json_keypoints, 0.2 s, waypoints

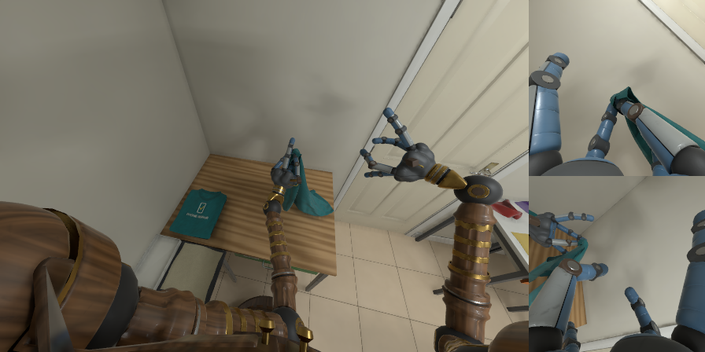R 669 -277 1452, 67 73 -14, 74 -65 18, 51, tips 0 -35 179, 146 0 157, 0 35 179, -144 0 159. L 762 -6 1299, 89 -20 41, -23 -97 0, 0, tips 0 9 183, 115 0 177, 0 -9 183, -115 0 177. Base. Head 11 49. Camera 112 10 1866, 64 12 -76, 18 -98 0
{"right": {"points": [588.8, -364.6, 1469.2, 643.0, -254.2, 1445.9, 695.6, -300.2, 1458.4], "thumb": [0.0, -35.2, 178.7], "index": [145.7, 0.0, 157.5], "middle": [0.2, 35.3, 179.0], "ring": [-144.1, 0.0, 159.4]}, "left": {"points": [655.1, 18.8, 1249.7, 759.3, -15.5, 1299.3, 763.8, 4.0, 1299.2], "thumb": [0.0, 9.0, 183.0], "index": [115.2, -0.1, 177.0], "middle": [-0.1, -9.3, 183.5], "ring": [-115.4, -0.1, 176.6]}, "base": [0.0, 0.0, 0.000], "head": [0.184, 0.855]}

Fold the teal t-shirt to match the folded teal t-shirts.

{"right": {"points": [588.9, -364.8, 1469.1, 643.1, -254.5, 1445.8, 695.6, -300.5, 1458.2], "thumb": [0.0, -35.1, 178.7], "index": [145.4, 0.0, 158.2], "middle": [0.3, 35.6, 179.0], "ring": [-146.5, 0.0, 156.9]}, "left": {"points": [653.6, 20.4, 1249.0, 757.8, -12.6, 1299.6, 762.2, 6.9, 1299.4], "thumb": [0.0, -15.0, 169.3], "index": [115.5, -0.1, 177.0], "middle": [-0.3, 22.6, 164.8], "ring": [-115.1, -0.1, 176.8]}, "base": [0.1, -0.1, 0.000]}
